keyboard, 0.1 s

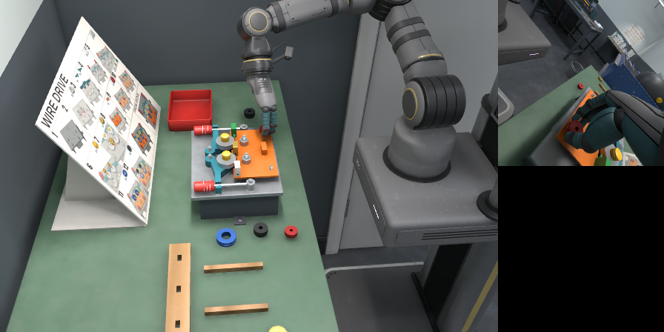R 37 654 883, -2 100 0, 16 0 -99, 17, tips 15 24 104, 20 54 105, 5 55 106. Base. Camera 1583, 0 66 76, 100 0 0

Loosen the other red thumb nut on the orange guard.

> w1 q12 x15
